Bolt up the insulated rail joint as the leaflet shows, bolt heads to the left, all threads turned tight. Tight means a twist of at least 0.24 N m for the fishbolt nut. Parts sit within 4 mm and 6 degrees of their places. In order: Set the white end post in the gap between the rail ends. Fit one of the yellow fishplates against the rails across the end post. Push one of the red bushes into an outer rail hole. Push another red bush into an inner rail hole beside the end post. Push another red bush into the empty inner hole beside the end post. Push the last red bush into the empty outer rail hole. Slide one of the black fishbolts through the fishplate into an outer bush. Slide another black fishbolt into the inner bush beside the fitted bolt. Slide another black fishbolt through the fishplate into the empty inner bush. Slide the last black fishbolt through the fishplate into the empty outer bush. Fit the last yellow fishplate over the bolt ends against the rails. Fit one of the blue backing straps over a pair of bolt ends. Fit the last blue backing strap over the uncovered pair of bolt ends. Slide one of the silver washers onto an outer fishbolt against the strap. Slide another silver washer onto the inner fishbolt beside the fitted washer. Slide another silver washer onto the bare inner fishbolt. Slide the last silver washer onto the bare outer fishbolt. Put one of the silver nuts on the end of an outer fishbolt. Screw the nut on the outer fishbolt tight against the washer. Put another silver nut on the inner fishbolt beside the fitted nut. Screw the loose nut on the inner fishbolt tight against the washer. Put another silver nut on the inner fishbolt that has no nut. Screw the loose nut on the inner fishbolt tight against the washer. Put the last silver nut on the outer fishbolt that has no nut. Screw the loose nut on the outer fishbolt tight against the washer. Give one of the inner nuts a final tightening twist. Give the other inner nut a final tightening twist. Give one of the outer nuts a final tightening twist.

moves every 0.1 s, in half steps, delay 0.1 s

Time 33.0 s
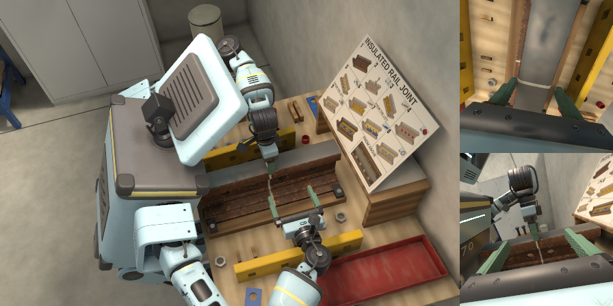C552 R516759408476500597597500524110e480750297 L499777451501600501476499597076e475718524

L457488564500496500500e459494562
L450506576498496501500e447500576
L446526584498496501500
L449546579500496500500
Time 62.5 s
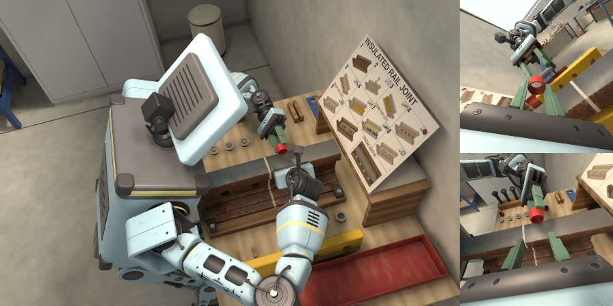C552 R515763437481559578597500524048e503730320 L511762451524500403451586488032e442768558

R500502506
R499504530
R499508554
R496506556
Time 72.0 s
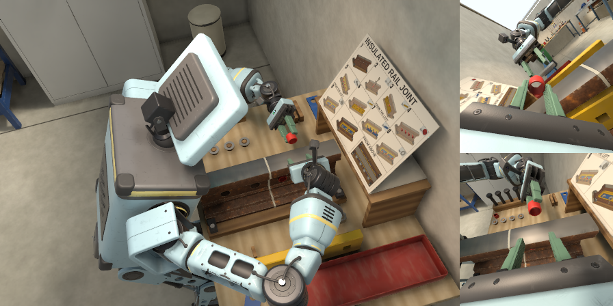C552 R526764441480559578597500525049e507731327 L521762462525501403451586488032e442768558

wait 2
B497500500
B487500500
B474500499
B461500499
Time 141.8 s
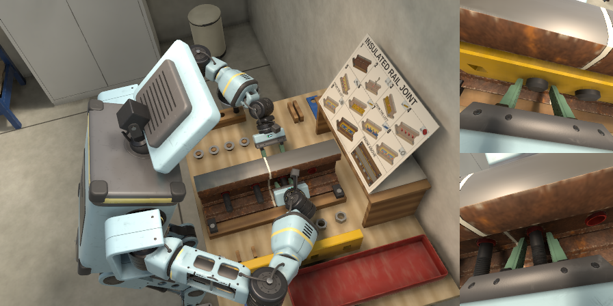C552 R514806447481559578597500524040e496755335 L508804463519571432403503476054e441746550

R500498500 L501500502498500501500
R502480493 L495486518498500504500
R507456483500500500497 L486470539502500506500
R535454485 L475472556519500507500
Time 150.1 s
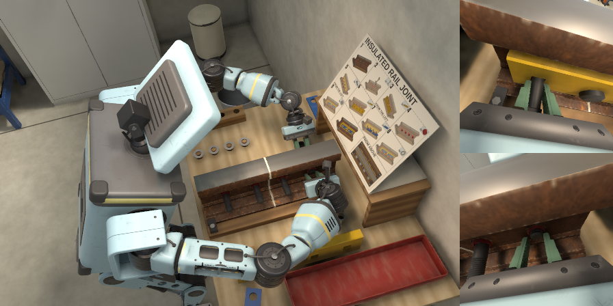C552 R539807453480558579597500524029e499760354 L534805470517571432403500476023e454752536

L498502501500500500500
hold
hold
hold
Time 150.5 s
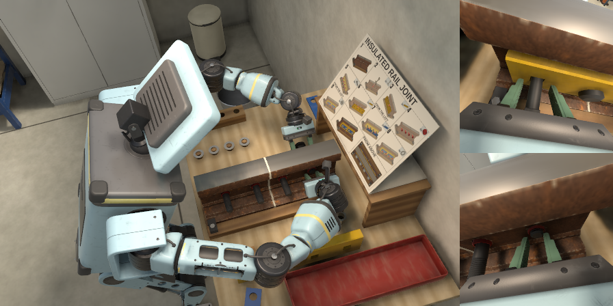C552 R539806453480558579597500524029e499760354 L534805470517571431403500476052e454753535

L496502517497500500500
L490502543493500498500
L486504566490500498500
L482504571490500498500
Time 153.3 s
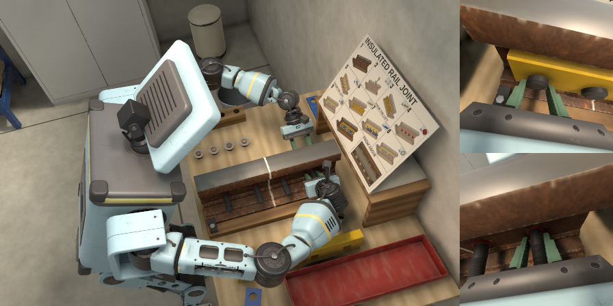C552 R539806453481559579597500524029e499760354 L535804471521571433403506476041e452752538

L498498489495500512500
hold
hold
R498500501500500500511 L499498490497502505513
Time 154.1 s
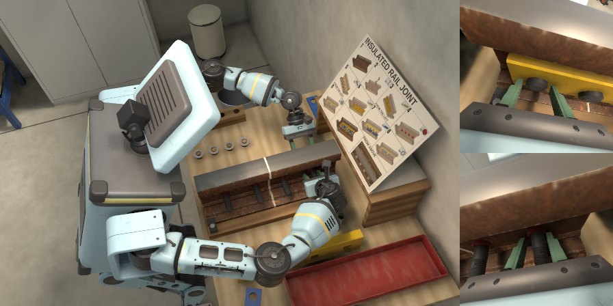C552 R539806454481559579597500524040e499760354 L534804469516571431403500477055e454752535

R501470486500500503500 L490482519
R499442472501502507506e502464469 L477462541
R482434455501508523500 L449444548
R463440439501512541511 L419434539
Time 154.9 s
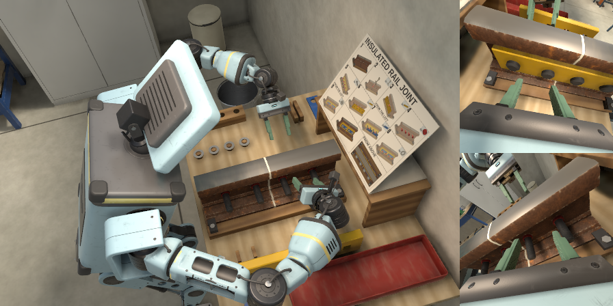C552 R529787435470546584591539511064e496753334 L510783482517571431403500476055e434742554

R456450432504514553500 L397432531e403472545
R456450432505516551509 L396430530
R456452432505516551500 L396432530
R456450432504514553509 L397430529
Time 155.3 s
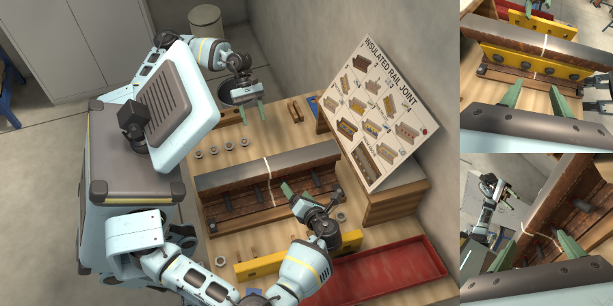C552 R519776420466530589570571503082e487752317 L488769489517571431403500476055e414736564

R459450432504514553500e444484432 L397430529
R459450432505514551510e442480437 L405436528
R459448432505514551500e435482438 L441460517
R459452432504516553509 L480486507
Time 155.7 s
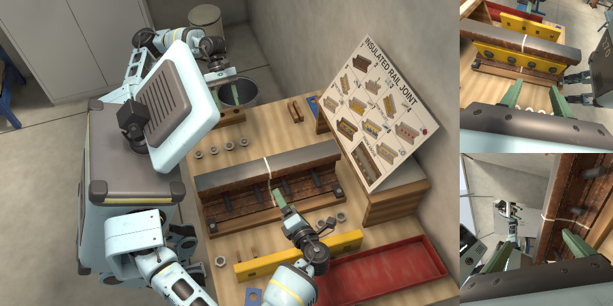C552 R510765405468513594537593500101e475748302 L467755495517571432403500475055e393735568

R464452431502516551500 L500498500
R466456437504514547500
R477470462504508529500
hold
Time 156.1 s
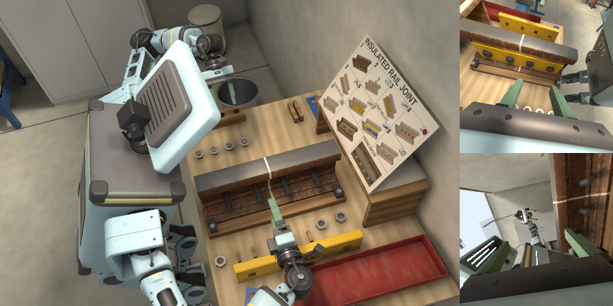C552 R502755391477501597502600500110e458746289 L466754495517571431403500476055e391735568

hold
hold
hold
hold
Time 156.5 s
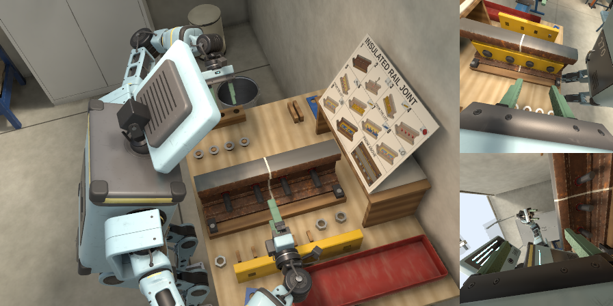C552 R502754391477500597500600500110e456745288 L467754495517571431403500476055e391735568

B500499500
B501495500
B503489500
B505483501
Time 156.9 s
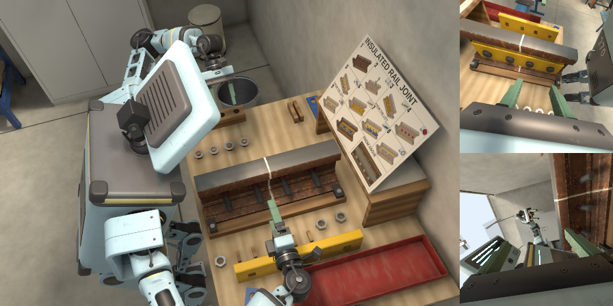C552 R502754390477500597501600500110e456745288 L467754494517571431403500476055e392735567

B506479501
B507474501
B508471500
B509468501
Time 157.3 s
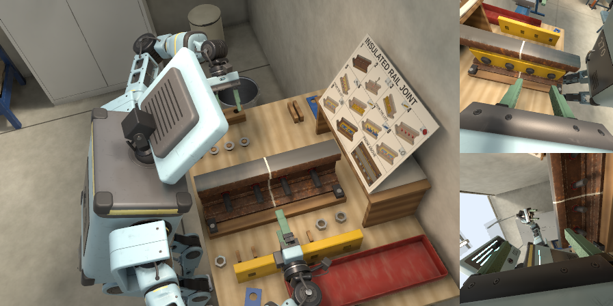C552 R508754381477500597501600500110e461745280 L472754485517571431403500476055e396735559

B510466501
B510464501
B510464501
B509465501
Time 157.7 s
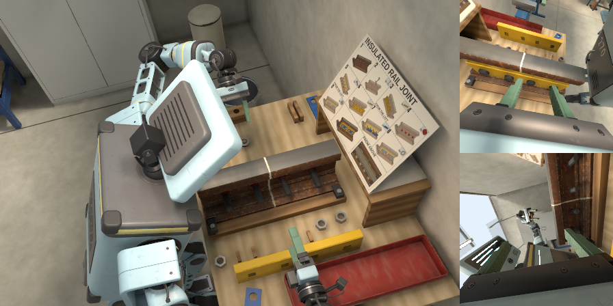C552 R516754367476500597500600500110e469745267 L480754471517571432403500476055e403735546

B509467501
B508469501
B508472500
B507476500
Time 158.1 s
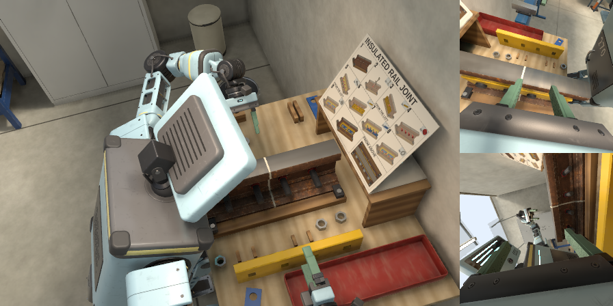C552 R523754355476500597500600500110e477745253 L487754459517571432403500475055e410735533

B505481501
B503486501
B502492500
hold
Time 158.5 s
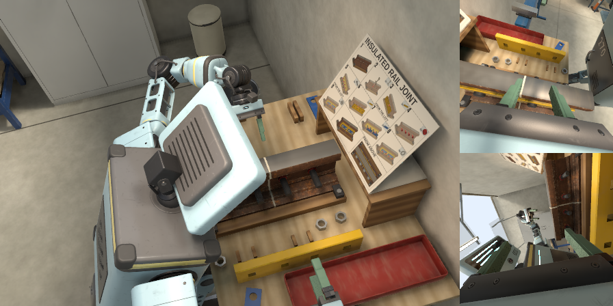C552 R527754348476500597500600500110e482745246 L490754452517571432403500475055e414735525

hold
hold
hold
hold
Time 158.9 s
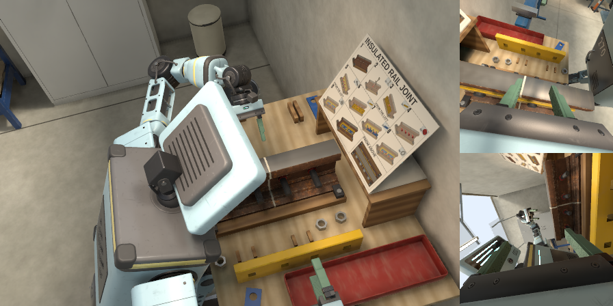C552 R527754348476500597501600500110e482745245 L490754452517571432403500475055e415735524

hold
hold
L502502496501496502500
L514512474505482509500
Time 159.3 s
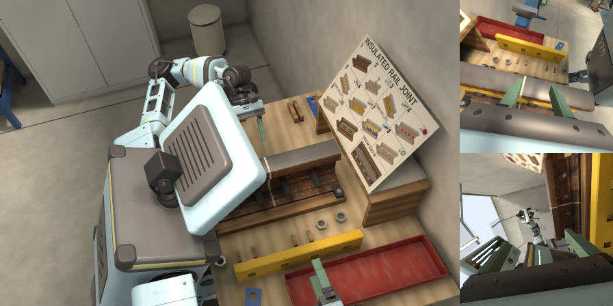C552 R527754348476500597500600500110e482745245 L491754451518571432403499474055e415735524

L527522452510466518500
L532526440513458524500
L534526438514456522500
L532526440514454522500
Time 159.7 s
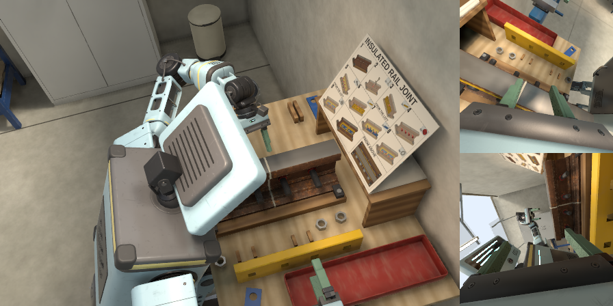C552 R527754348476500597500600500110e482745245 L496759441523579443413490451055e424732523

L531526441511454522500e583452467
L531526441511454522500e585444457
L528526441513456524500
L527526439513456524500
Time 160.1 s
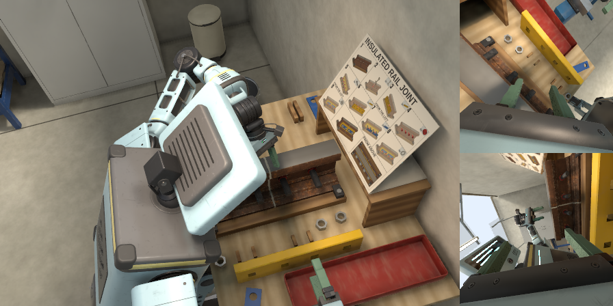C552 R527754348476500597500600500110e482745245 L503765429526588460437484424055e442722516

L528526441514454522500
L528526441514454522500
L527526439511456522500
L524526439511456522500e572468406
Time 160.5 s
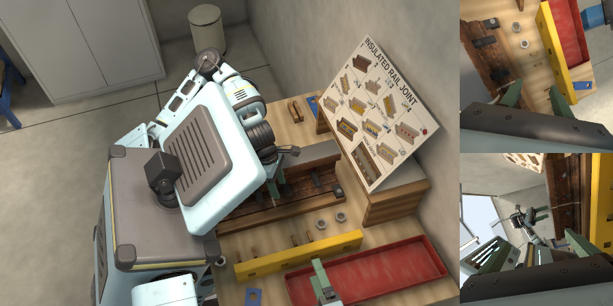C552 R527754348476500597500600500110e482745245 L509771416521595478469485406055e462712500

L524524439513456524500
L525524441514456522500
L522528441513458521500
L521538445510460521500
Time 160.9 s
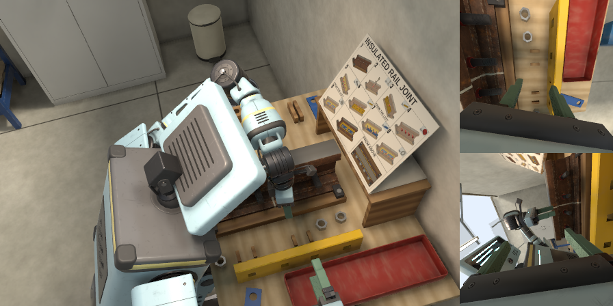C552 R527754348476500597501600500110e482745245 L514776403510599493503493400055e477707479

L517544453510466518500
L510530472506480510500
hold
hold
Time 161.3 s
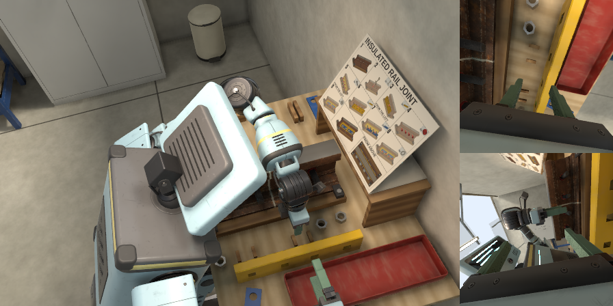C552 R527754348476500597500600500110e482745245 L518784394500600500524501403055e485710463

hold
hold
hold
L503500500
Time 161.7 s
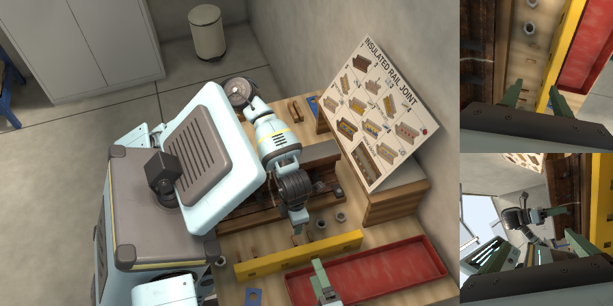C552 R527754348476500597500600500110e482745245 L517783395500600500524500403055e485710463

hold
hold
hold
L506528476
L511554455
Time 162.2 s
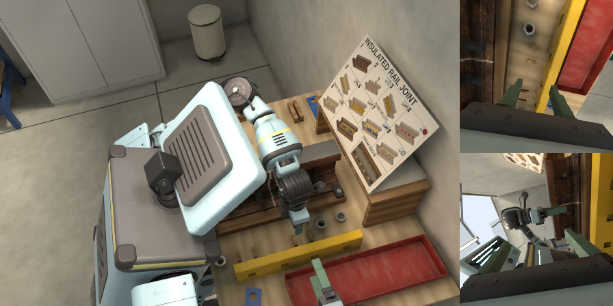C552 R527754348476500597500600500110e482745245 L518783395500600500524500403055e486710463

L515564450500502500500
L514560456
L508554472
L504548489
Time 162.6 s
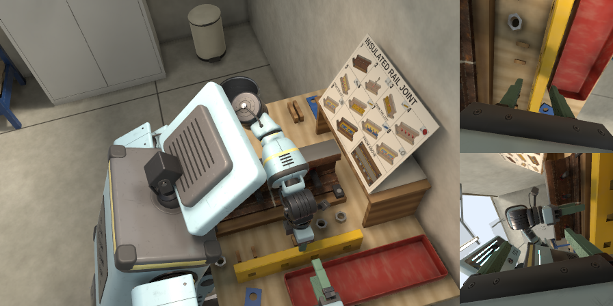C552 R527754348476500597500600500110e482745245 L520796385500600500523500403055e491718453

L500546497e507516486
L502540499500500500500e507516486
L500524500
hold
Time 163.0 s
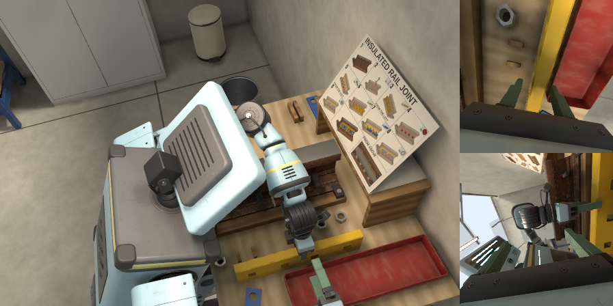C552 R527754348476500597501600500110e482745245 L521806383500600500523500403055e492722450

hold
L501500502502500499460
hold
L500500500500500500500
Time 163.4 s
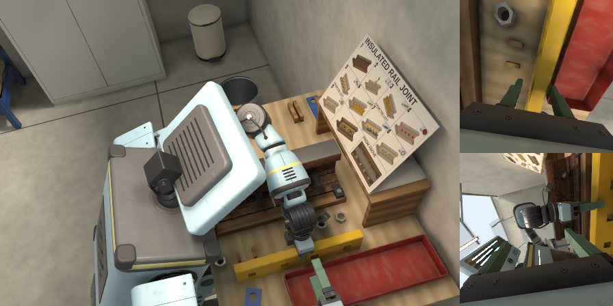C552 R527754348476500597500600500110e482745245 L521807384500600500523500403048e493723449

hold
hold
hold
hold
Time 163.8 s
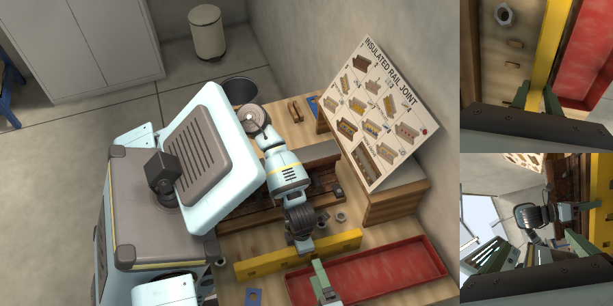C552 R527754348476500597500600500110e482745245 L521807383500600500523500403030e493723449

hold
R523518469 L501466502
R547538438 L503430500
R555544426 L512400495
R552544426 L516382491
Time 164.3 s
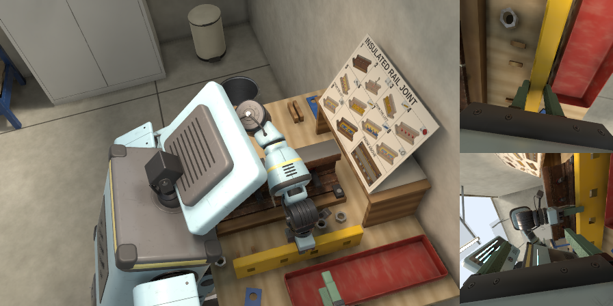C552 R534759339476500597500600500110e482746245 L521800384499600501523502403030e492721450

R550544427 L519388494
R552544428500498500500 L519398494
R554546429 L517408495499498498500
R550542432 L517406495
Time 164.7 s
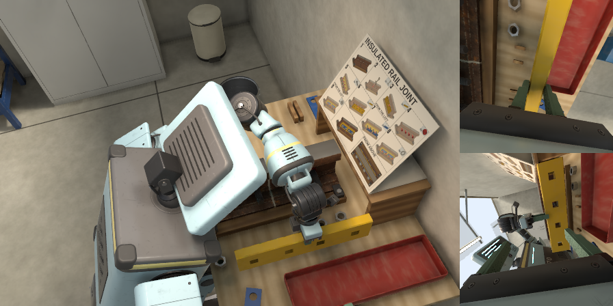C552 R545769323475500597500600500110e486749248 L525780383500600501523501403030e489712450

R530526458 L516406497
R507508486 L514406495
L514408498497498500500
L514408498
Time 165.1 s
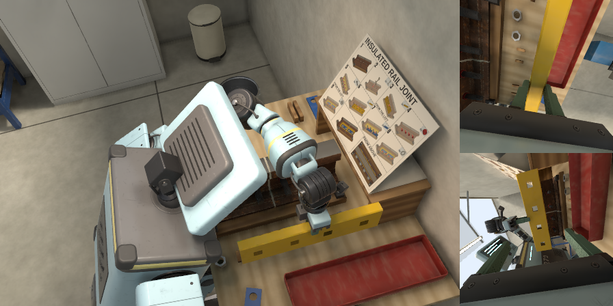C552 R551774315475500597500600500110e491752251 L529762382500600501524501403030e487706447

L516408497
L514414495
L507444496
L500474500
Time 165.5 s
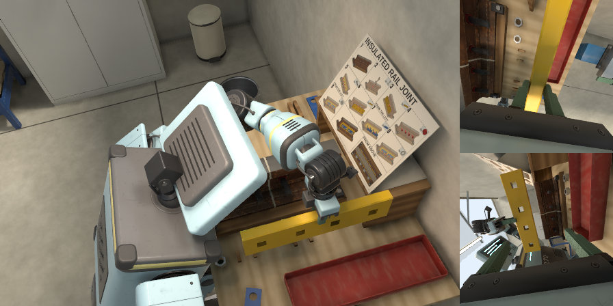C552 R551774315475500597500600500110e491752251 L533746381499600500524500403030e485702441

hold
hold
hold
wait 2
L494486500
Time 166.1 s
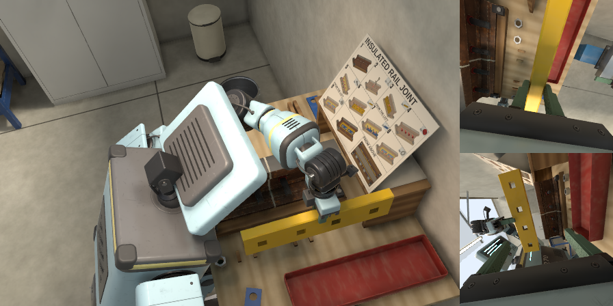C552 R551774315475500597500600500110e491752251 L533745381500600500525500403030e484701441

hold
hold
hold
hold
B499503500
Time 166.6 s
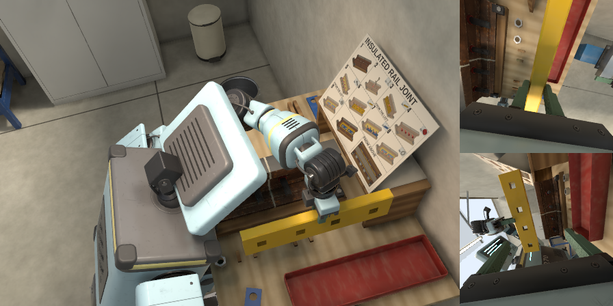C552 R551774315475500597500600500110e491752251 L532745381500600500525500403030e484701441

B496508500
B493514499
B491519499
B489524499
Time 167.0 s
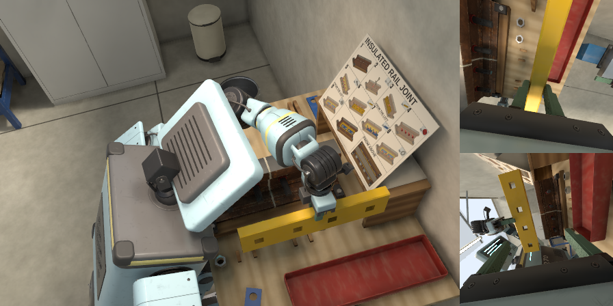C552 R548774318475500597500600500110e489752254 L530746384500600500524500403030e482701444

L497486503 B487528499
B485531499
B484534499
B484535498
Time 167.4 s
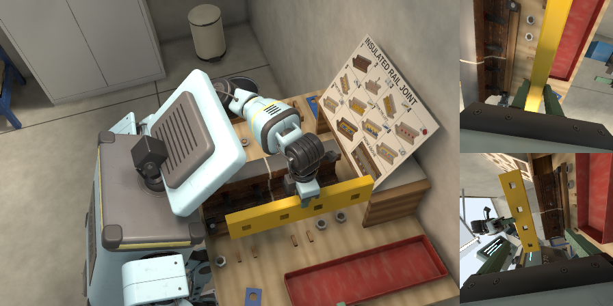C552 R537774331476500597500600500110e478752267 L520746396500600500524500403030e471701457

B484536498
B484535498
B484534499
B485532499
